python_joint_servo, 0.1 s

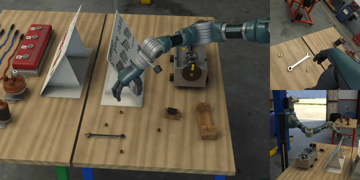R joints 58 51 -49 86 51 -70 28, 660 -296 193, 0 -1 -100, 100 -4 0, 74, tips 15 2 125, 24 91 126, 6 92 126, -10 40 66, -21 39 60. Torso joints 751. Base. Camera 1129 919 1308, -29 -71 -64, -93 38 0
arm.servo_j([1.018, 0.883, -0.848, 1.493, 0.891, -1.228, 0.494])
arm.gripper.move(0.074)
arm.move_thumb(0.015, 0.002, 0.125)
arm.move_index(0.024, 0.091, 0.126)
arm.move_middle(0.006, 0.092, 0.126)
arm.move_ring(-0.010, 0.040, 0.066)
arm.move_little(-0.021, 0.039, 0.060)
torso.move(0.751)
base.move(0.000, 0.000, 0.000)

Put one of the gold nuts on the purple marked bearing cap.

arm.servo_j([1.017, 0.884, -0.848, 1.496, 0.890, -1.229, 0.497])
arm.gripper.move(0.075)
arm.move_thumb(0.015, 0.001, 0.124)
arm.move_middle(0.006, 0.091, 0.126)
base.move(0.012, -0.023, 0.102)
